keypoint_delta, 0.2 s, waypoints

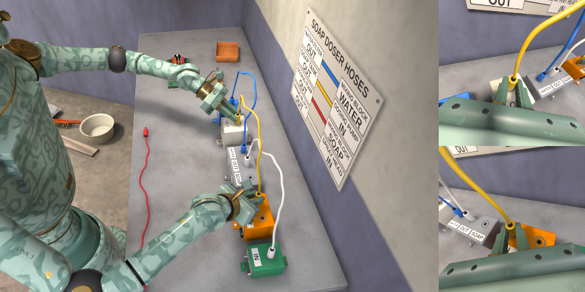R 103 739 493, 64 53 56, 66 0 -75, 16. L 55 722 816, 77 53 -36, -42 -1 -91, 16. Base. Camera 1690, 0 73 68, 100 0 0

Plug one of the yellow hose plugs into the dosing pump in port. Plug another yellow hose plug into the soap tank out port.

R502517503505510484484510507 L504518499501509517488509487 B500500500
